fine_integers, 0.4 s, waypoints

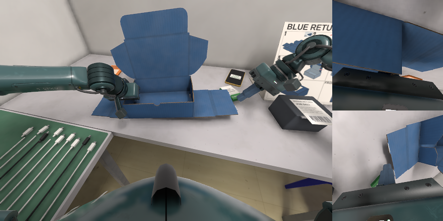R 481 -284 64, 11 51 -85, 6 85 52, 0. L 516 137 24, 56 -13 -82, 7 99 -12, 3. Base. Head 0 45. Camera 110 0 365, 71 0 -71, 0 -100 0
48120,-28372,6404,1370,29331,8243,0,51555,13724,2445,379,25358,-1763,268,0,0,0,0,7859

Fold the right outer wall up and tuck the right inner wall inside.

48074,-28702,6183,1392,29357,8213,0,51548,13734,2127,354,25321,-1827,35,5,11,7,50,7851
